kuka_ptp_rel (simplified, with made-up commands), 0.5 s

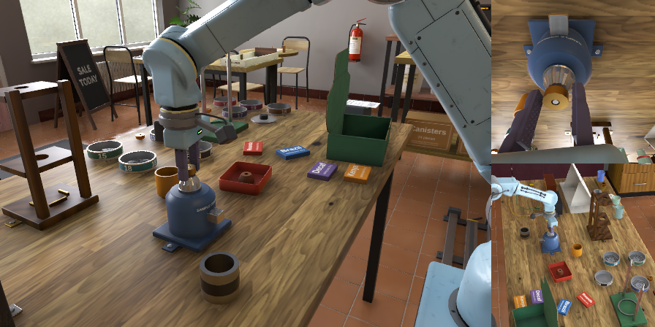R joints -11 30 4 90 -21 71 -18, 583 125 132, 0 1 -100, -23 97 1, 36. Torso joints 410. Camera 181 581 401, 48 -79 -39, -86 -52 -1

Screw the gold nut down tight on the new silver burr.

PTP_REL {A1 10.49, A2 -1.09, A3 13.47, A4 3.42, A5 -6.86, A6 -1.32, A7 -52.50}
